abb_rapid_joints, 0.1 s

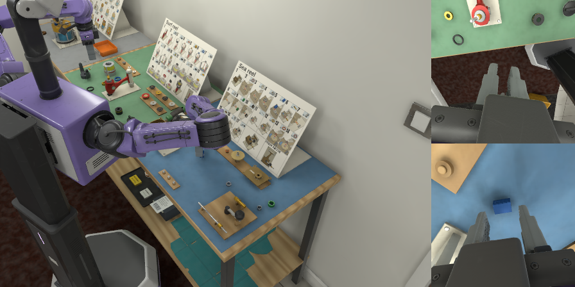R joints 128 64 35 123 -65 -77 130, 413 -283 35, 0 0 -100, -85 -53 0, 44. L joints 156 60 39 112 -26 -108 36, 436 298 257, 0 0 -100, -60 -80 0, 17. Torso joints 719. Base. Camera -447 -950 1043, 61 42 -67, 57 -82 0
T_ROB_R: MoveAbsJ [127.7,64.0,35.1,122.9,-65.4,-76.7,130.0], vmax, fine, tool0;
T_ROB_R: g_MoveTo 44.5;
T_ROB_L: MoveAbsJ [155.5,59.6,39.2,112.4,-25.9,-108.3,36.2], vmax, fine, tool0;
T_ROB_L: g_MoveTo 17.5;
Set_torso [719.0];
Set_base [0.0,0.0,0.0];

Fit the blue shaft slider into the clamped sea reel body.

T_ROB_R: MoveAbsJ [127.0,64.0,34.9,122.8,-66.6,-75.6,130.0], vmax, fine, tool0;
